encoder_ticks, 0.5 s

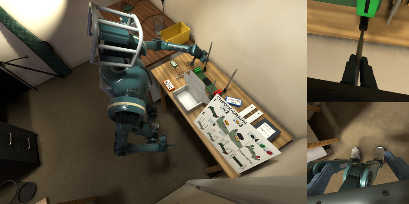R joints -26 19 -9 84 -132 50 -17, 203 -210 625, 12 43 -90, 12 -90 -41, 104. L joints 34 45 -38 95 24 -73 53, 582 347 958, 60 22 -77, -34 94 0, 10. Torso joints 493. Base. Camera 260 -511 1896, -11 47 -87, 99 -1 -13
1757,2266,1943,3008,542,2615,1853,104,2437,2558,1617,3134,2316,1219,2652,10,493,0,0,2048

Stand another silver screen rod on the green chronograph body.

1757,2266,1943,3009,542,2615,1853,104,2436,2556,1616,3128,2316,1223,2651,0,493,0,0,2048
